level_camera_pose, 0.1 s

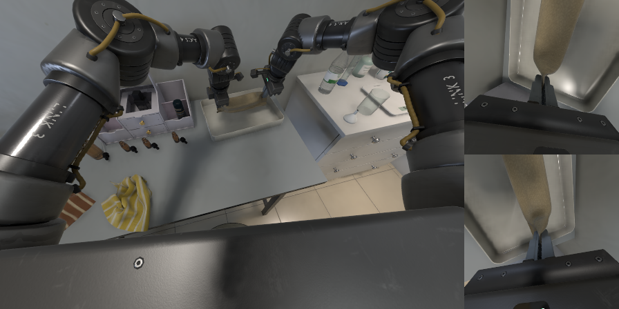R 150 455 613, -11 93 35, -29 -37 88, 4. L -60 460 549, -11 93 34, 29 36 -89, 4. Base. Head -5 58. Camera 559, 0 85 53, 100 0 0
R537614403489593535471463588004 L485615387489593534529536411004 B500500500 E500500

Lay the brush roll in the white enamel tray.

R537614403489593536471462588001 L485615387488593535529537412001
